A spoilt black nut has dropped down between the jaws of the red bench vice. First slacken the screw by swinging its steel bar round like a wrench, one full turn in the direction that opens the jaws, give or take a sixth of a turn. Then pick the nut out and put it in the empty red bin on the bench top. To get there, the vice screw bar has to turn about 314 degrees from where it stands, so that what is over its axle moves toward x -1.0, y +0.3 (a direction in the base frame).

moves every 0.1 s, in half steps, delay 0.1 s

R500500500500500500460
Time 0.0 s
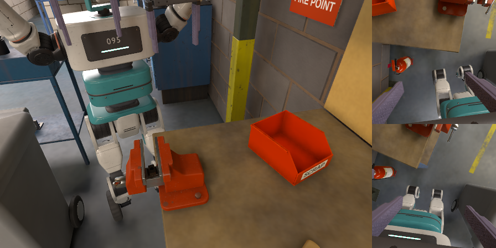C537 R438551418500600500410500455128e365503413 L494564435500600500411500455128e534513497

R500506490503502495460
R500516475509508488460
R500530455516512482500
R498544439519512477500
R495552427521514475460e438560453
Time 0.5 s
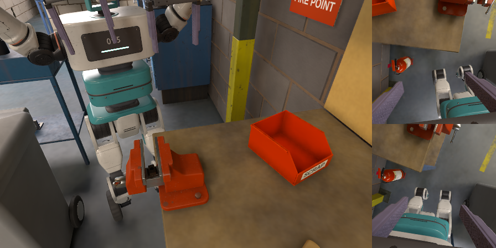C537 R438557409514599510409516463088e356511405 L494564435500600500411500455128e534513497

R494554421521514476460e439564459
R494558421521514476460e444568462
R494560423519514475460e445570468
R495562425519514475473e450572473
R496566429519514475500e458572477
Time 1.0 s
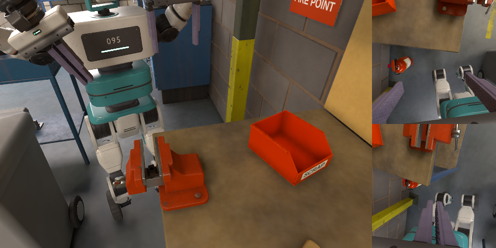C537 R436572390536590525411541479000e344525396 L494564435500600500411500455128e534513497

R498568431521516475500e463570482
R501572434521516476500e472566484
R504576439519514477500e480562486
R507578443519514475500e485562487
R511578450521516475500e491558488
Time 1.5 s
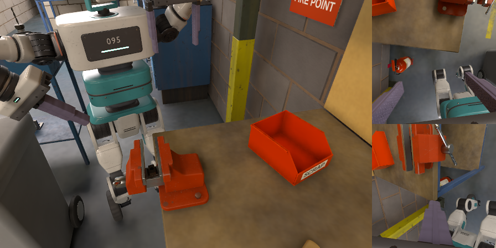C537 R437592372559573535422563502000e335544391 L494564435500600500411500455128e534513497

R515576457521516475500e495556489
R517568467519516475500e496558491
R515556476519516475500
R510542483518512479500
R508528490513510485500
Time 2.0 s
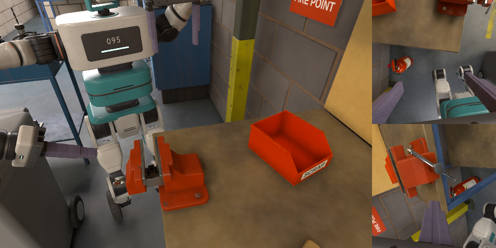C537 R440611362579549537441577526000e333561388 L494564435500600500411500455128e534513497

R507516494508508490500
hold
R500500500
hold
hold
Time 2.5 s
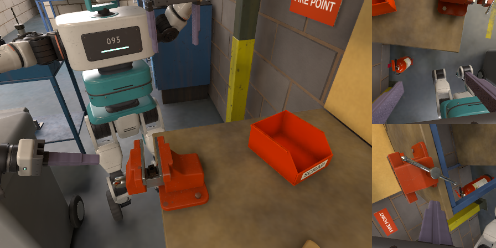C537 R441613361584542536447579532000e333566388 L494564435500600500411500455128e534513497

R510508506
R528518514
R543530518
R552542521
R552552519
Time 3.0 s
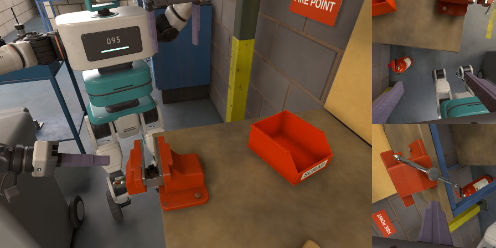C537 R448618364583542536447578532000e336567386 L494564435500600500411500455128e534513497

R546558514500500498500e539524483
R531560501
R516558488500500500500
R506554474e529542493
R506550457
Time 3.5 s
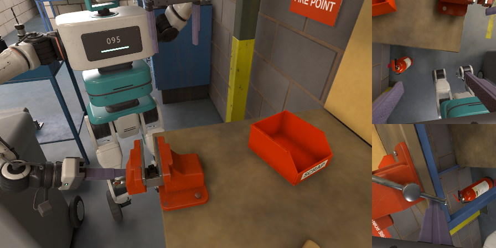C537 R457635364584541537448579532000e347577382 L494564435500600500411500455128e534513497

R508548440
R512534427
R515514423497506503500
R516490422493512504500
R516466428493514504500
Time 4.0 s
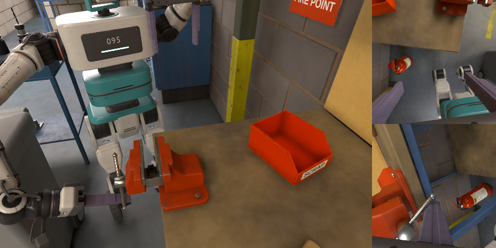C537 R460641348584542535448579531000e360584380 L494564435500600500411500455128e534513497

R514446439492514502500
R508432455
R503420470500504498500
R500412490503498497500e499458494
R495416515507490496500e497460497
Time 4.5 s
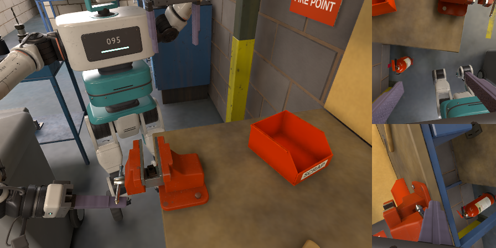C537 R462624338585544529448579532000e363575378 L494564435500600500411500455128e534513497

R490428537508488498500e482464500
R489440556504492499500e452464505
R486462569502496500500
R484478578501496498500
R480502579
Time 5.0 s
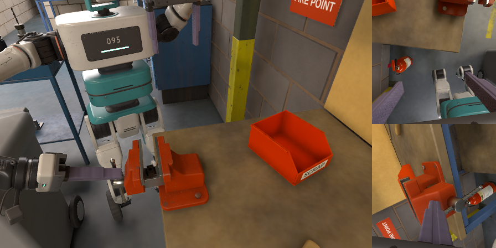C537 R459612352584542534447579531000e350568380 L494564435500600500411500455128e534513497

R474526574
R475546561
R480556546e480518509
R487554532e493514504
R491548523
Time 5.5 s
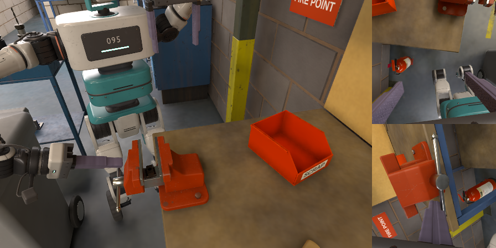C537 R455622365584541535448580531000e341571384 L494564435500600500411500455128e534513497

R495530512
R499514504
hold
hold
hold
hold
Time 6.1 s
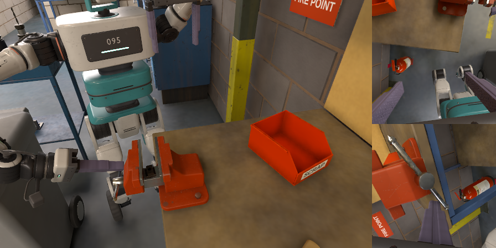C537 R455626366584541536447579531000e341572384 L494564435500600500411500455128e534513497

R481488498 L496508482498490500460
R461476499 L491516463498478500460
R441468504 L486522440497468503460
R432466510500500500540 L483528422495464503460
R434468516502500500540 L483532412496464501462e467490440
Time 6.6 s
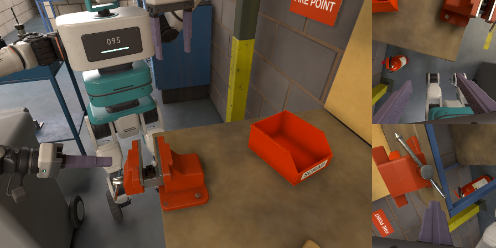C537 R445620367583542536447579531000e335570387 L492568425499600498420498440088e532512492

R441472520502500500540 L482534408496464501500e461490437
R455482517500500500540 L480534406494464501500
R472488511500498500540 L480532406492464502500
R489494505500498500524 L482532406493464504500
L482534406495464503500
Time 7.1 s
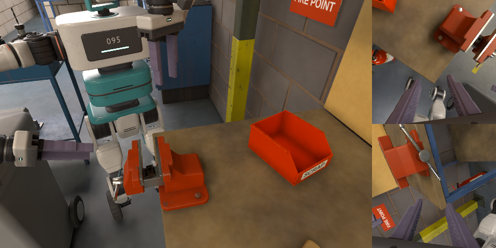C537 R432615371584541536447579532054e322568395 L487577400499600494446494416054e521512473

L482534406494462501500
R500502500 L480534406494462501500
L480538408494464501500
R500500500 L481540410494464501500
L482540414492464502500
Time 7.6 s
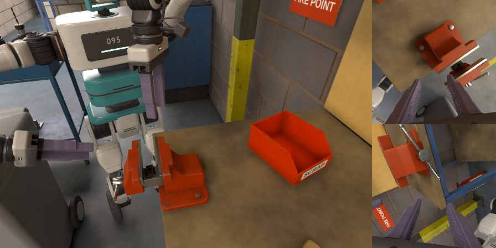C537 R432615371584542536447579531054e322568395 L482587374500600490478490403054e508520454

L483542420492464502500e456562445
L489540435494462501500e462560453
L492534450494464501500e464544468
L494522465494470501500e475532481
L495516479496478501500e487526487
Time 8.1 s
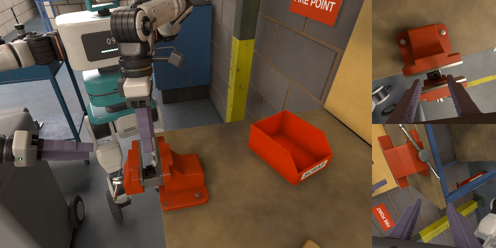C537 R432615371584541536447579531054e322568395 L478598356502599486515485402054e494537438

L498508490498488500500
hold
hold
hold
L499520496
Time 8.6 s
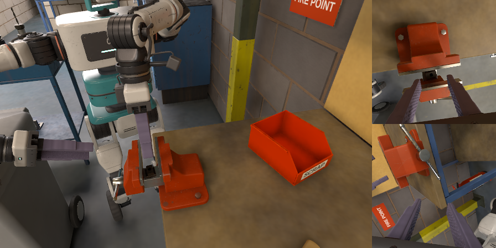C537 R432615371584541536447579531054e322568395 L477599355503599485520485403054e493538437

L499542494
L499558496500502500500
L501562498
L500554500
L500544500500500500460
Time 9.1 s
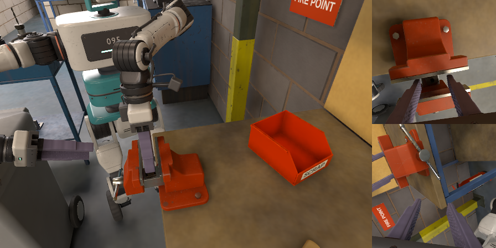C537 R432615371584541536447579531054e322568395 L477613354503599485519485403054e496544436

L500532500500500500460
L500520500500500500460
L500508500
L500502500500500500467
hold
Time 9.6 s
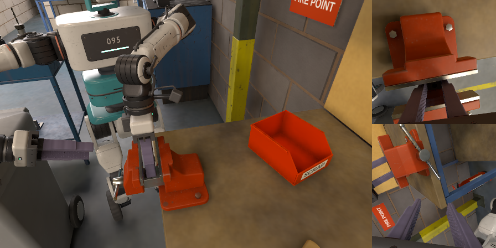C537 R432615371584541536447579531054e322568395 L477618354503599485519485403028e497546436

hold
hold
hold
L502484500
L504462501e495480505
L504436501e490470509
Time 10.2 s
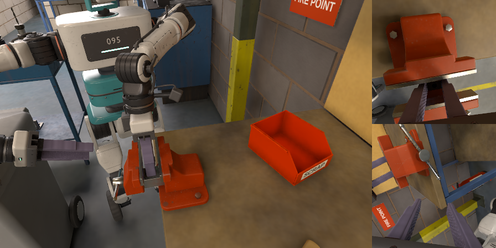C537 R432615371584541536447579531054e322568395 L478614354503599485519485403028e497544436

L504424501e486472510
L515428505
L532438513
L559452523502500500500
L582466532
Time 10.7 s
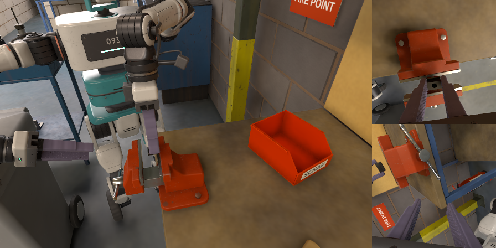C537 R432615371584541536447579531054e322568395 L483597356503599485519485403028e496538438

L593480536502500500500e566474536
L597488537e564478536
L598494539504500499500e560488537
L598498539
L597502537
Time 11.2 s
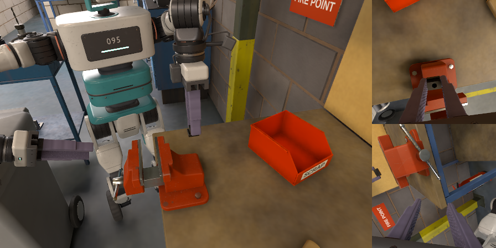C537 R432615371584541536447579531054e322568395 L509593366503599487519486403028e514532448

L597504537501498498500
L597506537503498497500e543504533
L597510537e538506530
L597510537e539510528
L597514537501500498500e537514526
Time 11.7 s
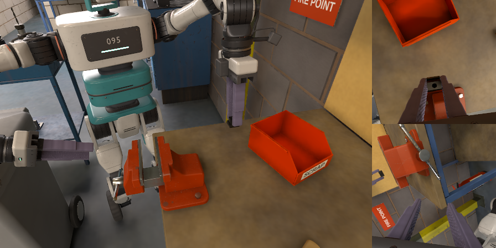C537 R432615371584541536447579531054e322568395 L536595376504599488519488403028e528533458

L597516535503500497500e530518522
L595520535e526520516
L592524534e526522516
L587524531501500498500e521524509
L572524524
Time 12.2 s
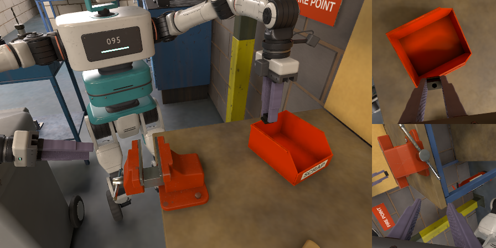C537 R432615371584541536447579531054e322568395 L565601386505599490519490402028e538539464

L556522518501500498500
L540516511
L525510509502500500500
L511506504
hold
